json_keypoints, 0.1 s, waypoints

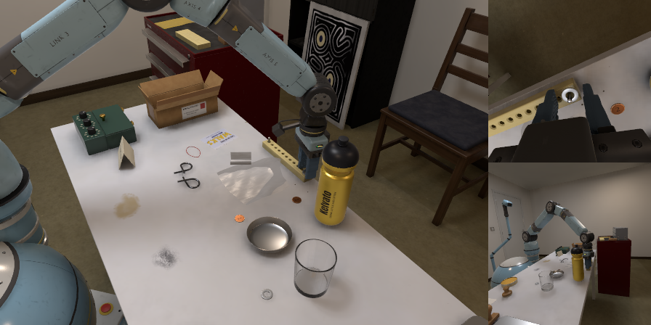R 483 -713 774, 0 0 -100, -87 -50 0, 38. Camera -351 -736 1416, 77 18 -61, 23 -97 0
{"arm": {"points": [482.6, -712.9, 894.2, 507.7, -698.8, 774.2, 457.7, -727.4, 774.2]}}

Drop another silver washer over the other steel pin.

{"arm": {"points": [480.8, -712.1, 912.9, 505.6, -697.0, 792.9, 456.0, -726.2, 792.8]}}
